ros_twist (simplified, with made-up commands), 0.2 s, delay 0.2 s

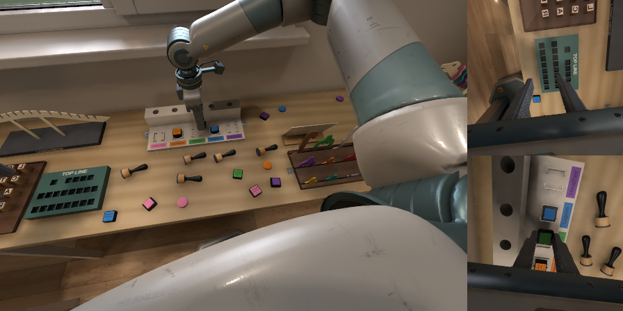R 572 -68 62, 0 -1 -100, -98 20 0, 32. L 442 401 186, 0 -1 -100, 98 -17 0, 50. Base. Camera 120 -22 547, 49 -19 -85, -35 -94 0

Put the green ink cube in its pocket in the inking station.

right_twist: {linear: {x: 0.001, y: 0.006, z: -0.001}, angular: {x: 0.00, y: 0.00, z: 0.00}}
right_gripper: {position: 0.027}
left_twist: {linear: {x: 0.000, y: 0.000, z: 0.000}, angular: {x: 0.00, y: 0.00, z: 0.00}}
left_gripper: {position: 0.050}
cmd_vel: {linear: {x: 0.000, y: 0.000}, angular: {z: 0.00}}
